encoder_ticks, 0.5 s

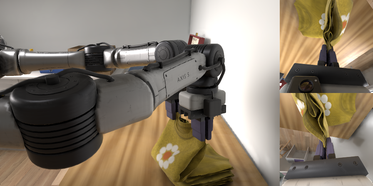R joints 91 15 -83 57 81 -98 -63, 678 -127 174, 3 -8 -100, 97 25 1, 7. L joints 89 7 -79 60 85 -94 -23, 641 -5 175, 3 -8 -100, -97 -24 -1, 5. Torso joints 345. Base. Camera 486 -575 427, 9 95 -31, 99 -10 -1
3080,2223,1108,2697,2975,929,1328,7,3058,2123,1150,2731,3013,979,1785,5,345,0,0,2048

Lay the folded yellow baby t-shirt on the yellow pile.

3063,2179,1105,2607,2946,982,1284,6,3045,2108,1136,2670,2977,1017,1739,0,345,0,0,2048
